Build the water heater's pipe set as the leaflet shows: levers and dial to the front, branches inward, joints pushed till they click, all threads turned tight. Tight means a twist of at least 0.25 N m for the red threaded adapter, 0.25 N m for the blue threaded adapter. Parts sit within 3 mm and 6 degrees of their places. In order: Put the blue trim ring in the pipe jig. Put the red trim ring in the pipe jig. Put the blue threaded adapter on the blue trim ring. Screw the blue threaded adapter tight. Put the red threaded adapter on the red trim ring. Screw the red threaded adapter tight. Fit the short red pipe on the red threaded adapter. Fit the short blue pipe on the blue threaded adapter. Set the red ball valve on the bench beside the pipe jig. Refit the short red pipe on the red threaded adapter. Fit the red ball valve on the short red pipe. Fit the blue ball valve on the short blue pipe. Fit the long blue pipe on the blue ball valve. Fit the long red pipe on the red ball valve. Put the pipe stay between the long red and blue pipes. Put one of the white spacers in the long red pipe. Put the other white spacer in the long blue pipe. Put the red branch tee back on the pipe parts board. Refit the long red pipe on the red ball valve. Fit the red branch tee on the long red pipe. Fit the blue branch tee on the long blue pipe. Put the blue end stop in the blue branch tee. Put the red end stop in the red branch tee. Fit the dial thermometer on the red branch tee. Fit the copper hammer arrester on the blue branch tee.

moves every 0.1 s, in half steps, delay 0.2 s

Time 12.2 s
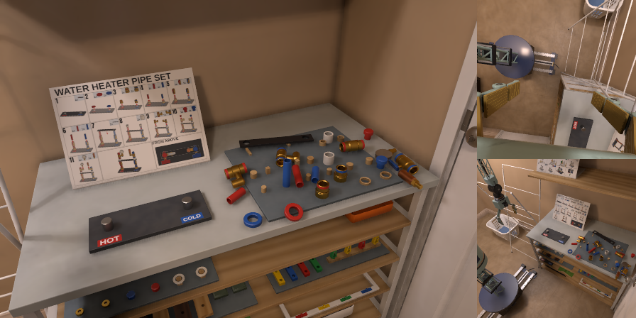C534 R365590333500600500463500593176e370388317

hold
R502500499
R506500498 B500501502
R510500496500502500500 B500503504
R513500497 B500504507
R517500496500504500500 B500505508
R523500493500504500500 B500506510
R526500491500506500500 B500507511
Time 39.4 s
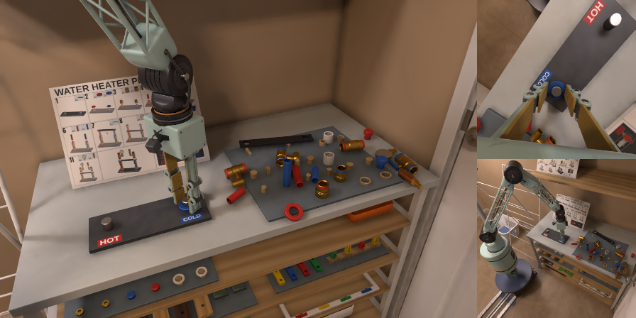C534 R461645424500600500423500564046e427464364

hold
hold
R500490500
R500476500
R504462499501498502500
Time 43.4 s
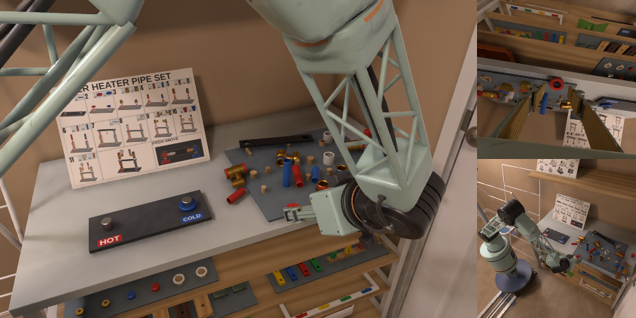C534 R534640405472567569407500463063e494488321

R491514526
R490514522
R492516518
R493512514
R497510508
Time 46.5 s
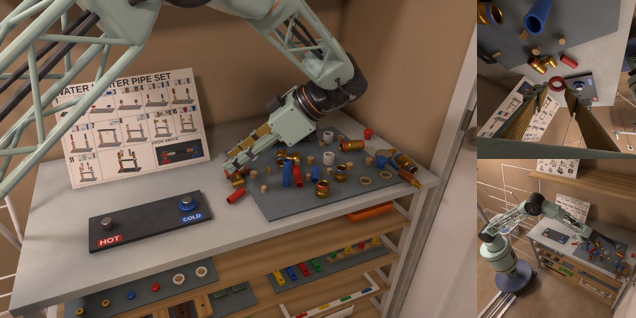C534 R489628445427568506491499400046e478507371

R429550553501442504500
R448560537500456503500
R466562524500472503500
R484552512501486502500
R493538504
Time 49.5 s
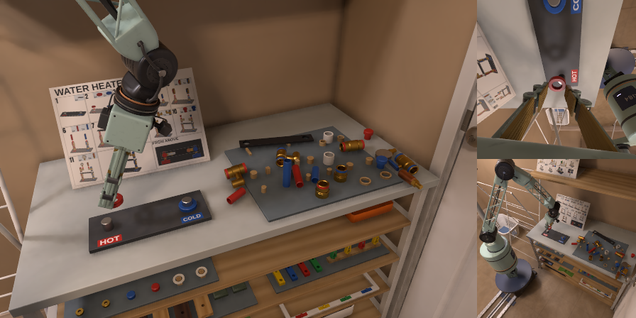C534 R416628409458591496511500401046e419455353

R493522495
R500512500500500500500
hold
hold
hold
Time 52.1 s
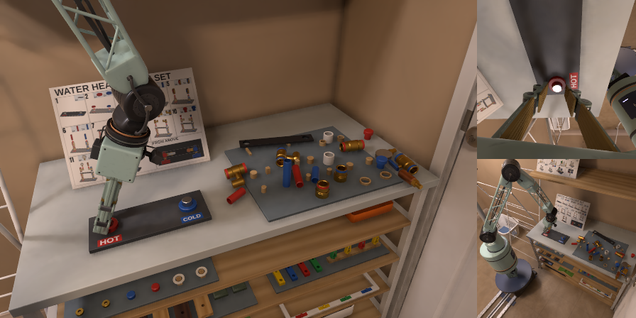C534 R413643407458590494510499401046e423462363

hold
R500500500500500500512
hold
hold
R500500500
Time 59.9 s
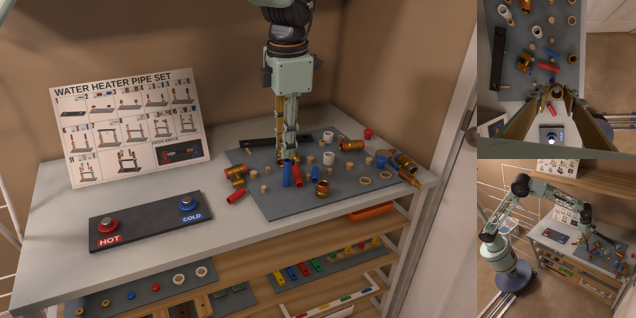C534 R520616439502600501523501403037e451474360

R391510472497480505500
R391514472497480505500
R391518472498478504500
R390522473498478504500
R394526475498478504500
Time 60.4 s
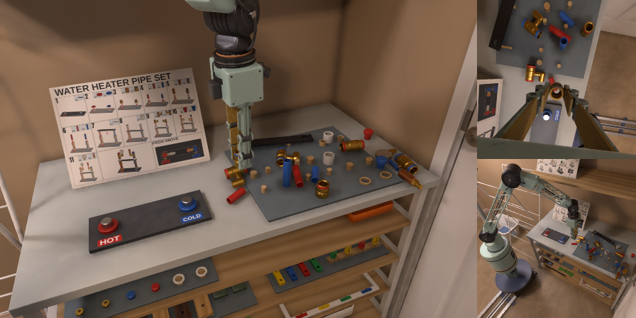C534 R491619432502600501542500409037e436462355

R397532475497480503500
R401536474498482504500
R418542478498486504500
R439542484498492504500
R464536492
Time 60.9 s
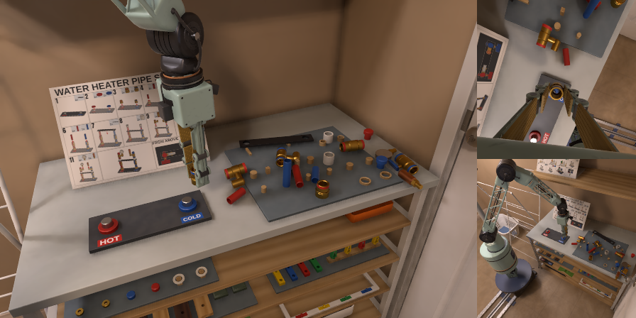C534 R464629425501600500557500418037e424458355

R486528496
R499516498
hold
hold
hold
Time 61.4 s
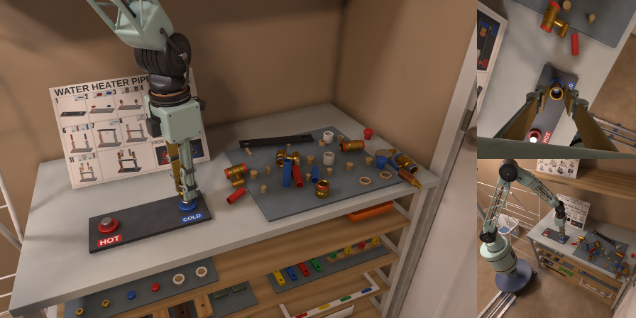C534 R461635424500600500558500418037e424459358

R498508501500498500500
R500516503
R501518502
R500514500
R499510498
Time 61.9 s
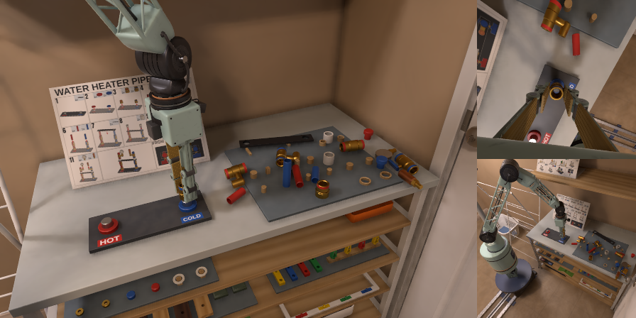C534 R461637424500600500558500419037e425461360

R500510500
R500506500
R500508500
R500508500
R501508502
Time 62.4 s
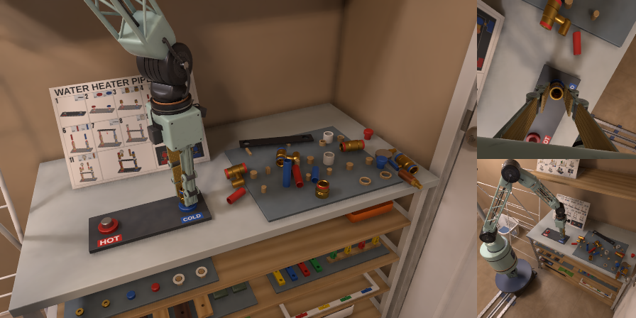C534 R461639424500600500558500419037e426462361

R501504502
hold
R501502502
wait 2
R501502502502534499504
R501502502502568499500
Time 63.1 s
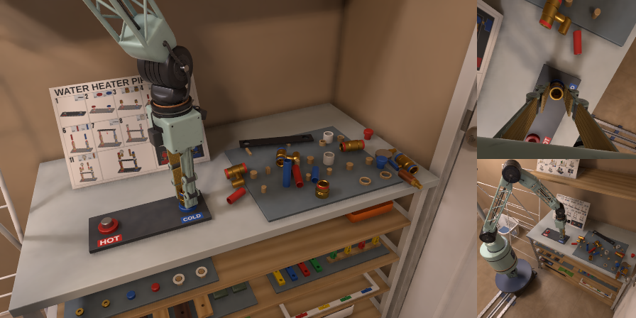C534 R461641424500600500558500419037e426462362

R501502502500584500500
R501502502500584500500
R501502502500584500500
R501502502500584500500
R501502502500584500500
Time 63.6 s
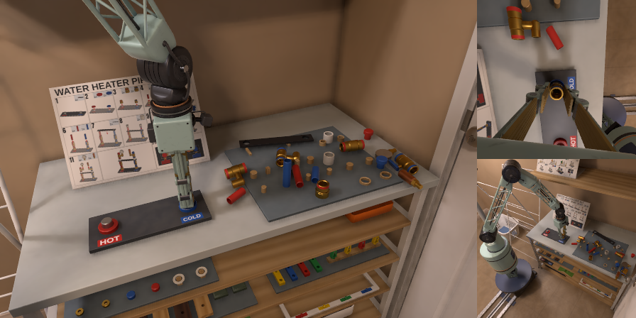C534 R461641424500600500500500400037e426462362

R501502502500584500500
R501502502500584500500
R501502502500584500500
R501502502500586500500
R501502502500584500500
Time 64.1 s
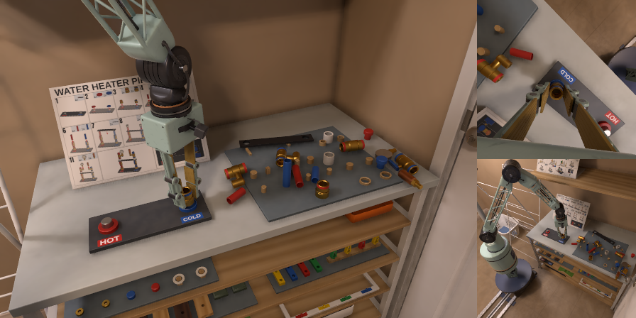C534 R461641424500600500431500428037e426462362

R501502502500584500500
R501502502500584500500
R501502502500584500500
R501502502502584499500
R501502502502584499500
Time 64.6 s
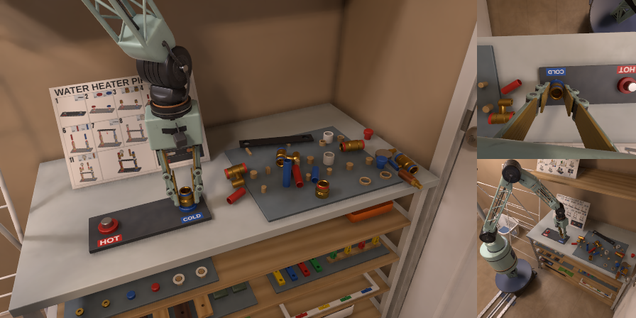C534 R461641424500600499400500497037e426463362

R501502502500586500500
R501502502500586500500
R501502502500584500500
R501502502502584499500
R501502502502584499500
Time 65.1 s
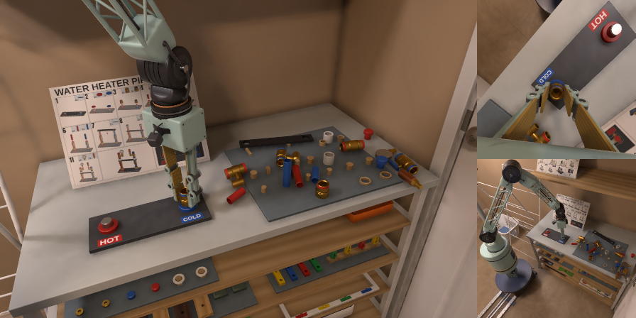C534 R461641424500600500426500568037e426463362

R501502502500584500500
R501502502500584500500
R501500502500584500500
R501500502502584499500
R501500502500584500500
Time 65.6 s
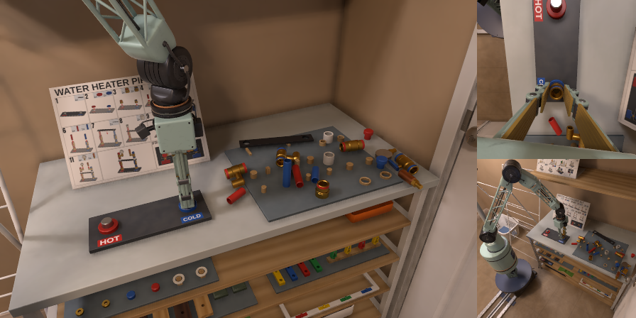C534 R461641424500600500494500600037e426463362

R501500502500584500500
R501500502500584500500
R501500502500584500500
R501500502502584499500
R501500502500584500500
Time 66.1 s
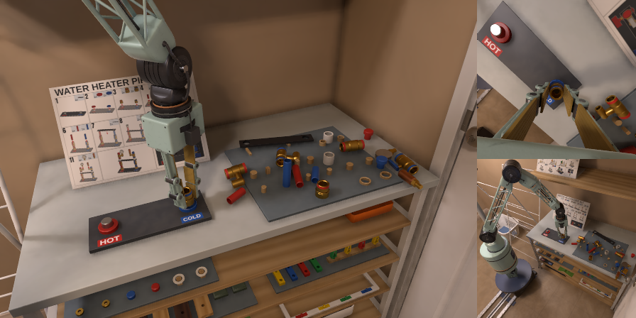C534 R461641424500600500565500576037e426463362

R501500502500584500500
R501500502502582499500
R501500502502584499500
R501500502502584499510
R501500502500562500508
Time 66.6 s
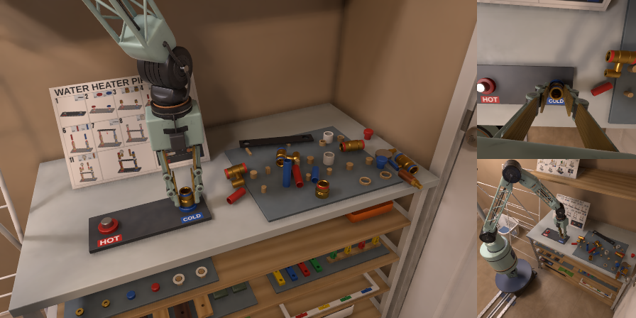C534 R461641424500600500600500509037e426463362

R501500502500528500500
hold
hold
R500500500502478499500
R500500500502446499500
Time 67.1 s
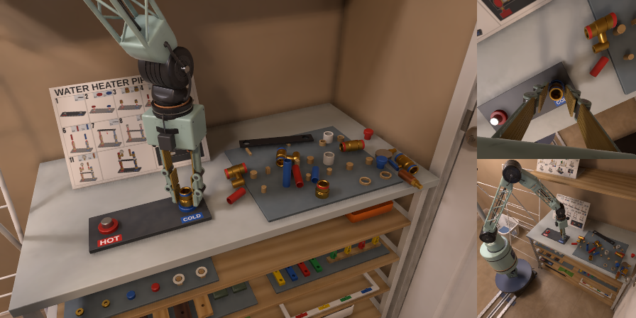C534 R461641424500600500596500473046e426463362

R500500500500424500500
R500500500500416500500
R500500500500416500500
R500500500500416500500
R501500502500418500500
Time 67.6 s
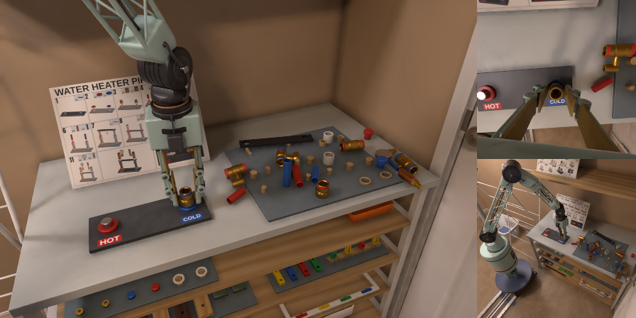C534 R461641424500600500596500529046e426463362

R500500500500418500500
R500500500500416500500
R500500500500416500500
R500500500500418500500
R500500500500418500500
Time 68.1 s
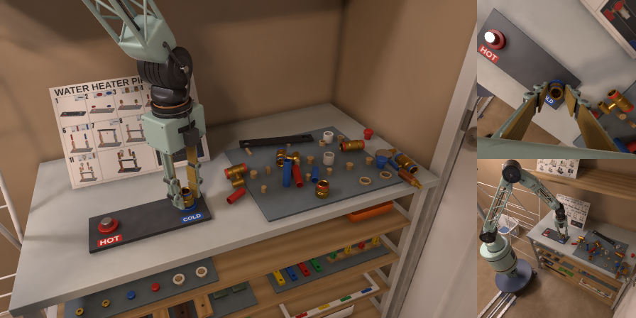C534 R461641424500600500548500587046e426463362

R500500500500418500500
R500500500500416500500
R500500500500416500500
R500500500500416500500
R500500500500418500500
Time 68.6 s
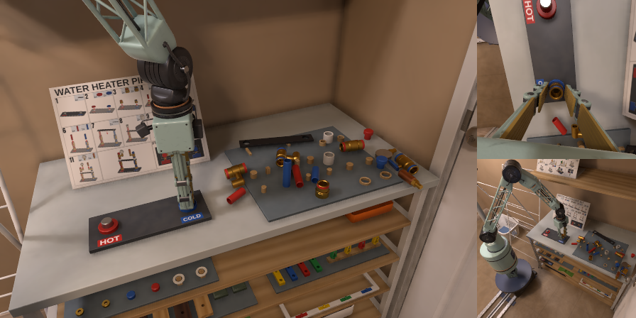C534 R461641424500600500474500597045e426463362

R500500500500418500500
R500500500500418500500
R500500500500416500500
R500500500500416500500
R500500500500418500500
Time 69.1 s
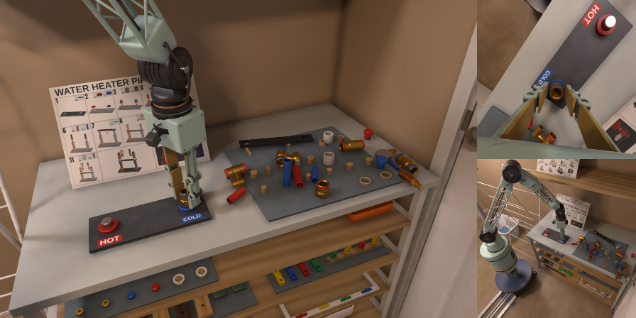C534 R461641424500600500414500552045e426463362

R500500500500418500500
R500500500500418500500
R500500500500418500500
R500500500500416500500
R500500500500416500500
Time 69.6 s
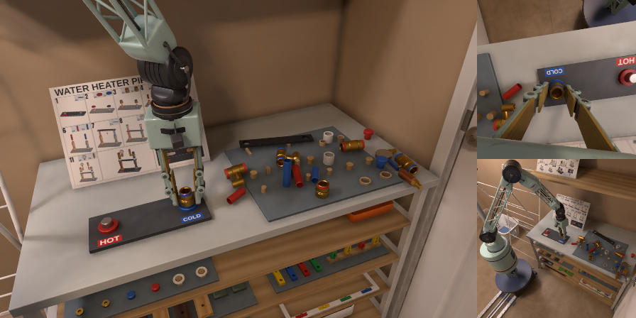C534 R461641424500600500402500478045e426463362

R500500500500418500500
R500500500500418500500
R500500500500418500500
R500500500500416500500
R500500500500432500500
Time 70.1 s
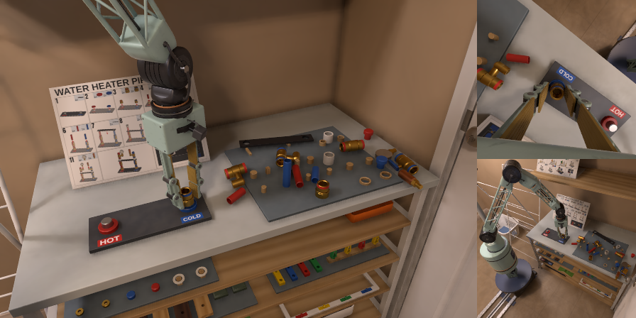C534 R461641424500600500452500412045e426463362

R500500500500464500500
hold
hold
R500500500500502500485
hold
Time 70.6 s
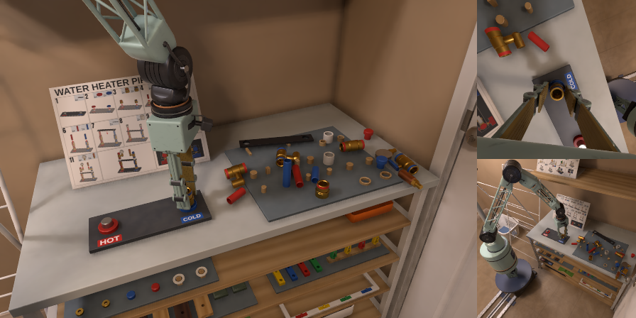C534 R461641424500600500482500402045e426463362

hold
hold
hold
hold
hold
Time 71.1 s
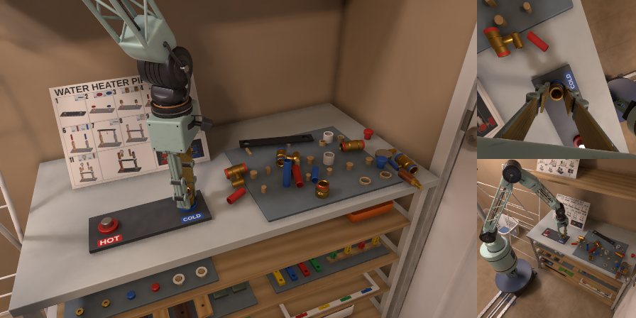C534 R461641424500600499481499402037e426463362

hold
R500500503502534499500
R500500503502568499500
R500500503503584500500
R500500503503584500500
R500500503503584500500
R500500503500586500500
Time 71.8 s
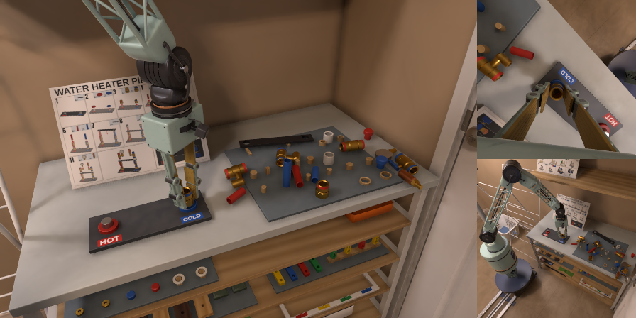C534 R461641424500600500433500426037e426463362

R500500503500584500500
R500500503502584499500
R500500503502584499500
R500500503502586499500
R500500503500586500500
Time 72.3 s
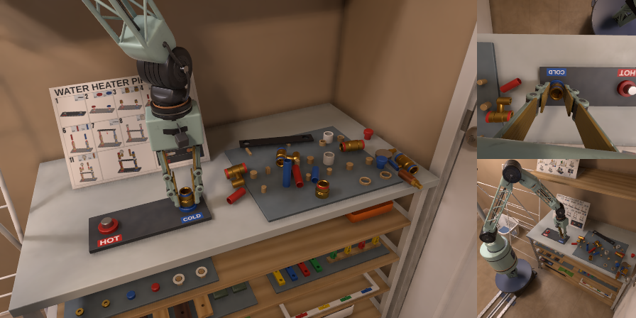C534 R461641424500600500400500493037e426463362

R501500502500584500500
R501500502502584499500
R500500503502584499500
R500500503502586499500
R503500503500584500500
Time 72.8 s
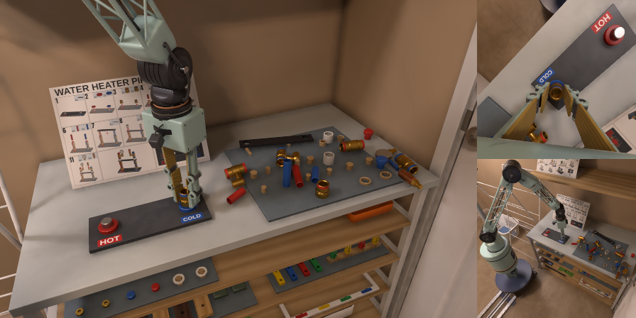C534 R461641424500600500423500564037e426463362

R503500503500584500500
R503500503500584500500
R501500502500584500500
R501500502500584500500
R501500502499584498500
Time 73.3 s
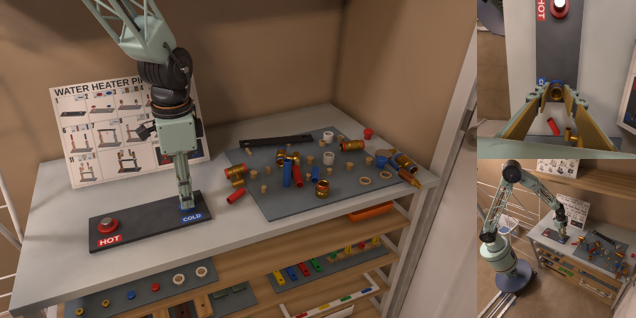C534 R461641424499600500490500600037e426463362

R501500502499584498500
R501500502500582500500
R501500502501582502500
R501500502500584500500
R501500502499584498500
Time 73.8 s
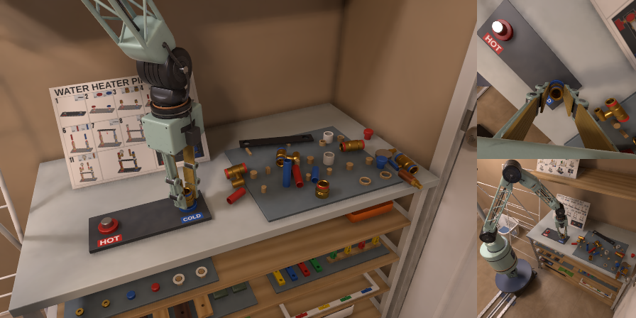C534 R461641424499600500562500579037e426463362

R501500502500584500500
R501500502503582500500
R501500502502584499500
R501500502499584498500
R501500502500580500510
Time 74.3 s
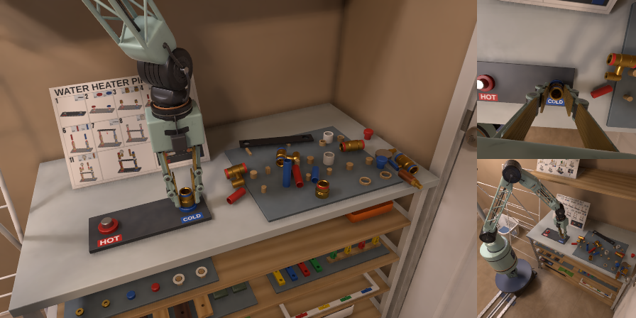C534 R461642424500600500599500513037e426463362

R501500502503556500508
hold
hold
R499500498
R499500498500472500500
